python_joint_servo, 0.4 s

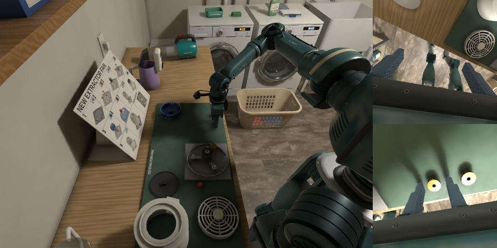R joints 73 93 -94 118 -99 71 41, 316 -432 29, 1 0 -100, -26 -97 0, 40. L joints 115 41 -99 100 -70 94 -122, 449 172 261, 0 0 -100, 0 -100 0, 110. Torso joints 464. Base. Camera 605 225 709, -17 -69 -70, -97 25 -2
right.servo_j([1.269, 1.626, -1.636, 2.056, -1.732, 1.234, 0.714])
right.gripper.move(0.040)
left.servo_j([2.011, 0.710, -1.736, 1.742, -1.224, 1.638, -2.123])
left.gripper.move(0.110)
torso.move(0.464)
base.move(0.000, 0.000, 0.000)

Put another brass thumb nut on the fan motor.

right.servo_j([1.265, 1.624, -1.639, 2.053, -1.736, 1.226, 0.715])
right.gripper.move(0.015)
